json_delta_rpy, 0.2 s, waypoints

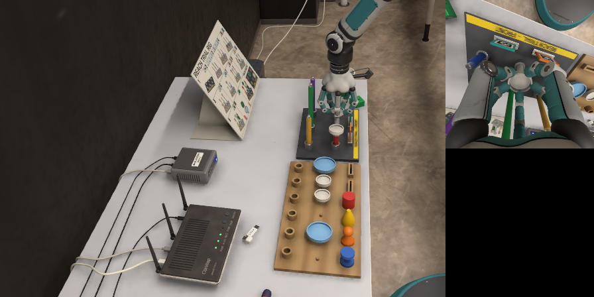R 483 -302 106, 1 1 -100, 59 81 1, 39, tips 0 -26 145, 25 -8 145, 17 23 145, -17 23 146, -26 -8 145. Base. Camera 464 1168 1087, 22 -76 -61, -97 -20 -10

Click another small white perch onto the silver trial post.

{"arm": {"position": {"x": -0.4, "y": 0.0, "z": -13.1}, "rotation": {"roll": -0.2, "pitch": 0.2, "yaw": -0.4}, "grip": 0.16, "thumb": {"thumb_x": 0.0, "thumb_y": 22.5, "thumb_z": -12.9}, "index": {"index_x": -30.4, "index_y": 10.1, "index_z": -19.5}, "middle": {"middle_x": -20.1, "middle_y": -26.8, "middle_z": -20.5}, "ring": {"ring_x": 20.3, "ring_y": -27.2, "ring_z": -20.6}, "little": {"little_x": 31.5, "little_y": 10.2, "little_z": -20.6}}, "base": {"forward": 0.2, "left": 0.0, "turn_left": 0.1}}
